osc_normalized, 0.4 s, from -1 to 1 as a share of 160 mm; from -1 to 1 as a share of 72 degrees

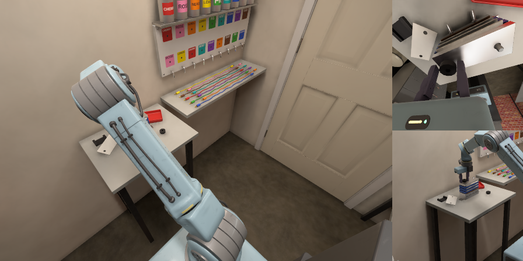R 649 -74 122, 0 0 -100, -21 -98 0, 38. Base. Camera -1 127 635, 52 -50 -69, -70 -72 0

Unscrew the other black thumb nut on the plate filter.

[-0.030, 0.038, 0.000, 0.003, 0.000, -0.368, -0.05, 0.000, 0.000, 0.000]
